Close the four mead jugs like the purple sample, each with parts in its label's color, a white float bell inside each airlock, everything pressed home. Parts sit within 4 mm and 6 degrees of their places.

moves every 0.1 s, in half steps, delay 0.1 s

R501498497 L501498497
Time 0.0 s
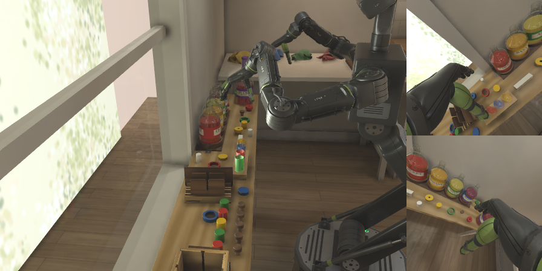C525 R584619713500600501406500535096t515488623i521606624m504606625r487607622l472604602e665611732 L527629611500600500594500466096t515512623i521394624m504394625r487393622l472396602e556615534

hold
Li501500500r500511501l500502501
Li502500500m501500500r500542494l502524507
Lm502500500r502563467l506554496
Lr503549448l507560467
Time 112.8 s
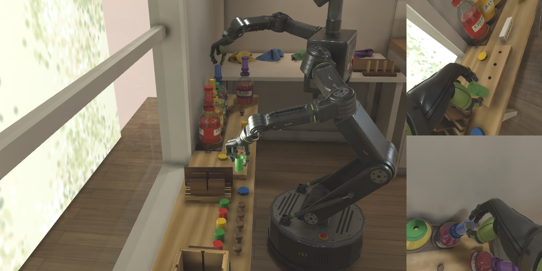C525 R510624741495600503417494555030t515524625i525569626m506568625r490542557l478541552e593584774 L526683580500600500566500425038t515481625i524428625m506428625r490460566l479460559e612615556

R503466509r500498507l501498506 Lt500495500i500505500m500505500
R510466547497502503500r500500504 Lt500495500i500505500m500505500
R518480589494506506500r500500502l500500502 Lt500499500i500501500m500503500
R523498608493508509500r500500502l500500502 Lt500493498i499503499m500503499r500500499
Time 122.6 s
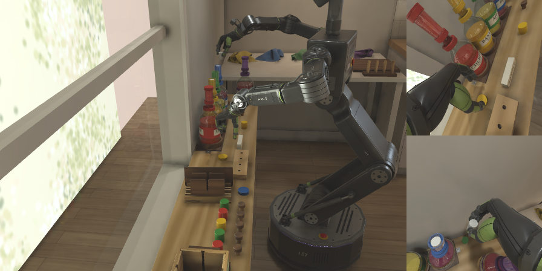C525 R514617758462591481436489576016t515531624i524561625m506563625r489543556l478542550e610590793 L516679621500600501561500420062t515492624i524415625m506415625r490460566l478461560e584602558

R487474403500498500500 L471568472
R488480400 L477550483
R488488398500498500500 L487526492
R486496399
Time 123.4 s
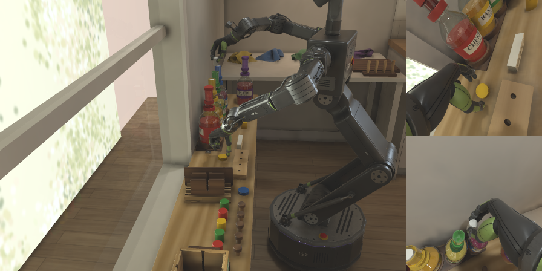C525 R506616715464591481434490575016t515531624i524561625m506563625r489543556l478542550e588585766 L510691617500600500560500420062t515492624i524415625m506415625r490460566l478461560e577603561

R495508474
hold
R504498501
hold
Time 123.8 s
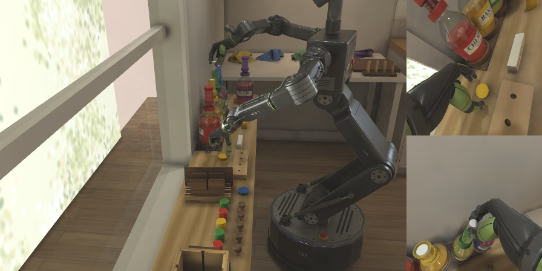C525 R505617712464591480434490574016t515531624i524561625m506563625r489543556l478542550e587586763 L510691617500600500560500420062t515492624i524415625m506415625r490460566l478461560e577603561

hold
hold
L503496503
hold
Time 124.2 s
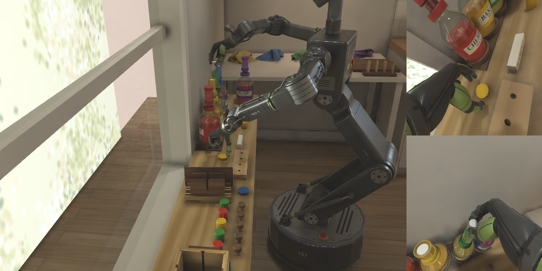C525 R505617711464591480434490574016t515531624i524561625m506563625r489543556l478542550e587586763 L510691617500600500560500420062t515492624i524415625m506415625r490460566l478461560e577603561

hold
hold
R506506498502500495500t501507499m500496499 L505516502t500494500i500506500m500505500
R509516495503500490500t500502500i500498500m500499500 L506534504
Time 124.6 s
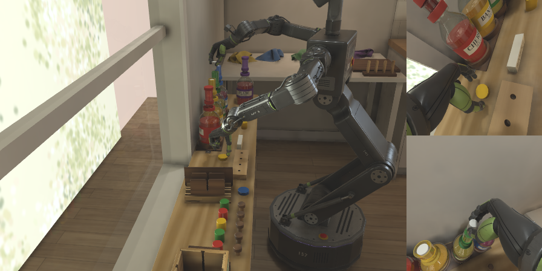C525 R505618711465592480433491574016t515531624i524561625m506562625r489543556l478542550e587586762 L511692617500600500560500420059t515490624i524417625m506416625r490460566l478461560e576603561

R507526495t500499500i500501500m500501500 L503534503t500495500i500506500m500505500
R503530501501500497500t500498500i500504500m500504500 L503522501498500501500t500496500i500505500m500505500
R503522503t500496500i500506500m500505500 L503508501t500496500i500505500m500505500
Rt500484500i500517500m500516500r500500503l501498504 L503500501t500496500i500504500m500505500
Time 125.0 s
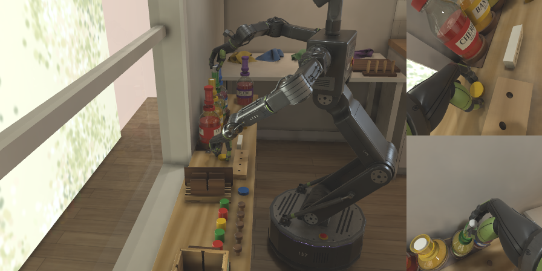C525 R505624711468593481433492574023t515528625i524565626m506566625r489543556l478542550e586588762 L511698617500600500560500420046t515484624i524424625m506423625r490460566l478461560e573604563

R504482501t500481500i500520500m500519500r500499504l500499503 Lt500496500i500504500m500505500
R501458504500502500500r500498507l501498505 Lt500496500i500504500m500505500
R500428517501508497500r500499504e507444485 Lt500496500i500504500m500505500
R497408533502514495500r500501503l500500502e513430483 L503494503t500499500i499504500m500505500
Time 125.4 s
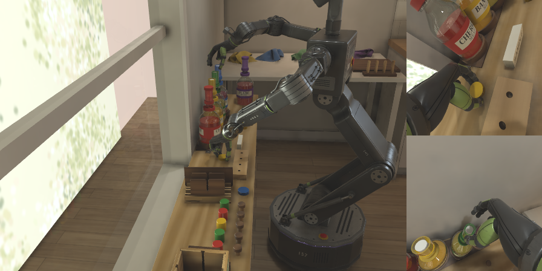C525 R505616712469593482435493576060t514510625i524584626m506585625r490541562l479539556e587582761 L511698617500600500560499420039t515482624i524429625m506429625r490460566l478461560e573604563

R498402549502516493500r500500502l500500502e514440485 L503474503t500497500i499500500m500501500
R503410563499516492500r500500502e521438493 L504448505t500489499i499502500m500503499r500500498l500500498
R509428580500516494500l501500502e526448508 L517426517503500501500t501482497i499505499m500505498r500500497
R511446593502518493500m501500500r500500501 L530410530505498502500t501482496i499508498m500507497r500500497l501500497
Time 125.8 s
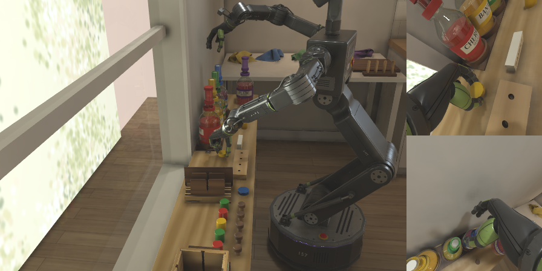C525 R505597725472595486444496583061t514509625i524585626m506585625r490541565l478539558e592569760 L512688618500600500560500420036t515480625i523429625m506429626r490460564l478461558e579602560

R514478601502518493500r500499501l501500501 L532406537506498504500t500486497i499508498r500500497e553496482
R513506604502518493500 L528406539506498504500t500485497m500508497r500500497l501499498e544502487
R513538597502516493500 L523410543505498502500r500500497l501499498e531502491
R511558587502516493500 L520410546505498502500r500500497l500500498e518502496
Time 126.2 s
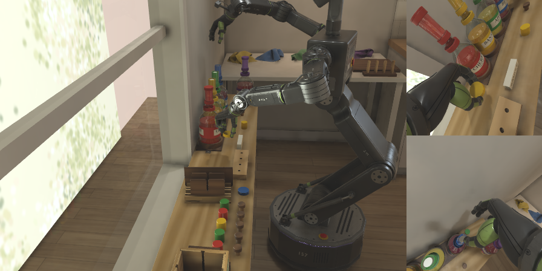C525 R509598747476597490456498590061t514509625i524585626m507585625r490540566l479539559e596570769 L518668627496600504561505421036t515480624i523429625m506430625r490460561l479460555e588602557

R509572575502516493500 L517412549505498502500l500500498
R509582567500518494500 L514412552505498502500t501490498i500505499m500505499r500499497l500500498
R506590555500516494500 L511414556505498502500l500499498
R504594547502514493500 L507416561505498502500l500499498
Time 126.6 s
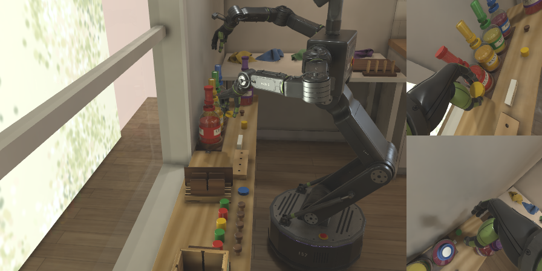C525 R510616762480598493467500594061t514509625i524585626m507585625r490540566l479539559e597578776 L521649638494600507563510423036t515480624i524429625m507430625r490459557l479459552e587602557

R504598541501510496500 L500420566503498503500r500499499
R502600535e499560522 L494424568503498503500l500499499
R502602529500500500500e500562519 L488428570506500504500
R500604523e498562511 L481432574506500504500r499499499
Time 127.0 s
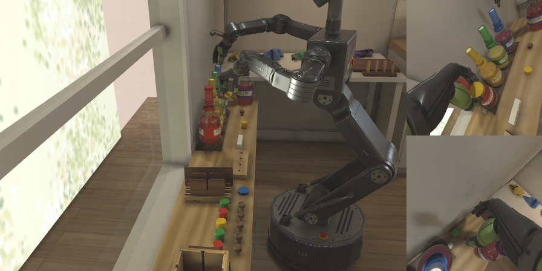C525 R510636770482598494471500596061t514509625i524585626m507585625r490540566l479539559e597587780 L519635650492599510564513424036t515480624i524429625m507430625r490458556l478458551e578602561

R498602518 L475442579503498503500
R497604516 L464454580504496505500
R496604512 L454468582506498504500
R494604508 L449480579506498504500
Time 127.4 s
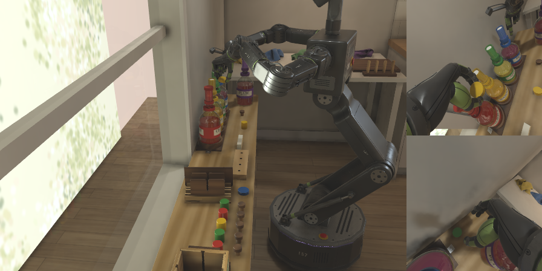C525 R509660774482598495471500596061t514509625i524585626m507585625r490540566l479539559e596600781 L512624668488598513565517426036t515480624i524429625m507430625r490457556l478458551e559599571

R495604504 L456492562t500488498m499506498r500499500e446490553
R494602502 L466500544501498504500t501487498i499506499e465492538
R496582499 L483500523t501485497i499507499m499507498e483494519
R497558499 Lt501488498i499506499m500506498e496496506
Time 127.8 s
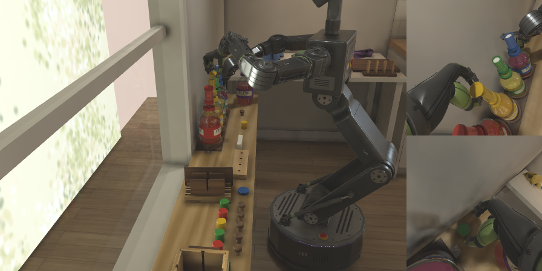C525 R506684775482598495471500596061t514509625i524585626m507585625r490540566l479539559e593615776 L503623681487598515565520427036t515480624i524429625m506430625r490457556l478458551e546597583

R500532500 L502498499
R503508501 Lt500490498i500505499m500505498
hold
hold
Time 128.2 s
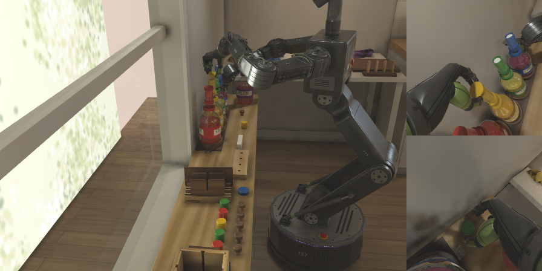C525 R506689774482598495471500596061t514509625i524585626m507585625r490540566l479539559e593618774 L503623681486598515565520427036t515480624i524429625m506430625r490457556l478458551e546596583

Lm500505499
hold
L502500499502500499500
L499508496505500496500
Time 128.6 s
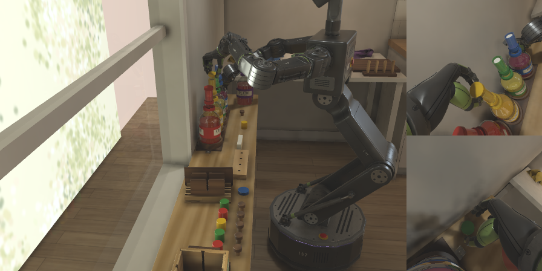C525 R506689775482598495471500596061t514509625i524585626m507585625r490540566l479539559e593618774 L503623681486598516565521427036t515480624i524429625m506430625r490457556l478458551e547597583

L499512496505500496500
L501512497
L501508504
L497502510499500498500
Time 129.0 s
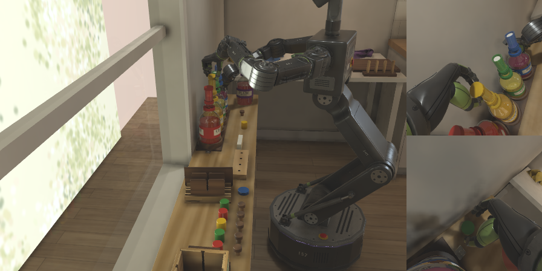C525 R506689774482598495471500596061t514509625i524585626m507585625r490540566l479539559e593618774 L502626680488598518566521427036t515480624i524429625m506430625r490457556l478458551e547598582

L494500513494500494500
L495500510485500486500
L500502506481502481500
L503504501481502483500
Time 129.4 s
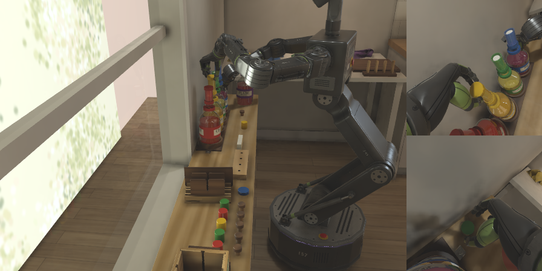C525 R506689775482598495471500596061t514509625i524585626m507585625r490540566l479539559e593618774 L501627682498600508566508426036t515480624i524429625m506430625r490457556l478458551e543596588

L504504499488500489500
hold
hold
hold
hold
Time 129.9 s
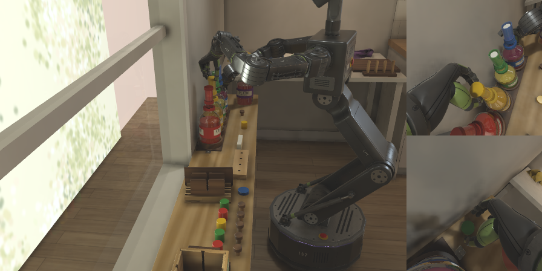C525 R506689775482598495471500596061t514509625i524585626m507585625r490540566l479539559e593618774 L501628681502600503567501425036t515480624i524429625m506430625r490457556l478458551e541595591

L503500501t501495499i500502499m500503499
L503502501t500501500i500501500m500501500
L503504501t500502500i500498500m500498500
L504504501t500503500i500496500m500495500
L504500501t500509500i500488500m500487500r500501502l500501501
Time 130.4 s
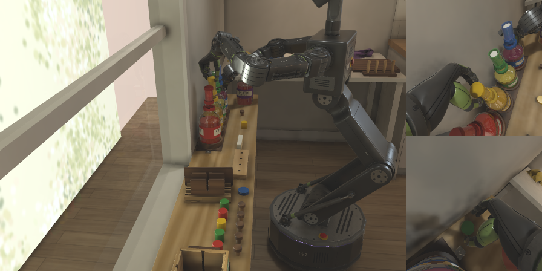C525 R506689775482598495471500596061t514509625i524585626m507585625r490540566l479539559e593618774 L501629681502600503567501426040t515483624i524428625m506428625r490457556l478458551e541596590

L503494501t500509500i500488500m500488500r500500504l501502505
L503490501t500506500r500501504l500501503
L503484501r500503504l501501505
L503472501498500501500r500502504l501501504
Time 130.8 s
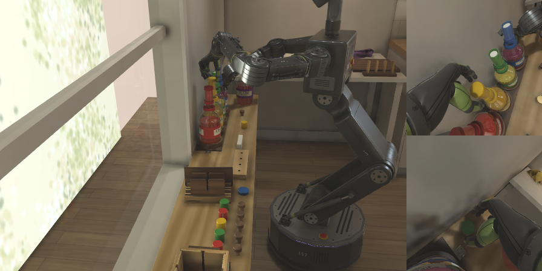C525 R506689775482598495471500596061t514509625i524585626m507585625r490540566l479539559e593618774 L501628681502600503567501426061t515491624i524416625m506416625r490458560l478460555e541595591

L508464497r500501505l501501504
L526474478498500501500
L542490462497500503500
L537502466497500503500
